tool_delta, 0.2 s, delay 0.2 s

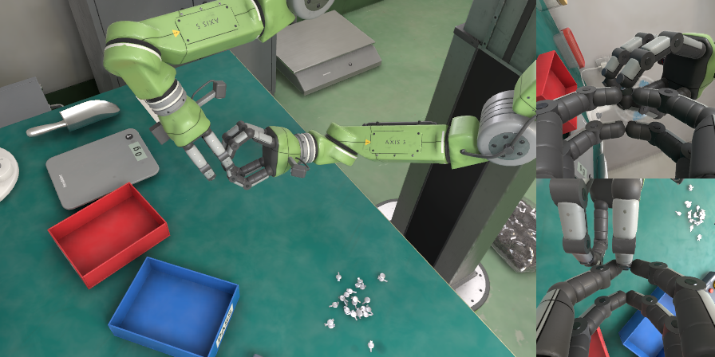R -91 644 573, 42 91 -8, 43 -28 -86, 6, tips 18 -10 147, 18 12 147, -18 6 146, -18 -6 146. L -84 649 598, -93 -18 -32, 7 -94 33, 8, tips 18 13 131, 18 -11 131, -18 -8 130, -18 8 130. Camera 834, 0 76 65, 100 0 0

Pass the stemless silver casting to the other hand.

R500500500500500500494t500507498i500491496m500493497r500507497 L500500500500500500511t500505500i500494500m500490501r500509501
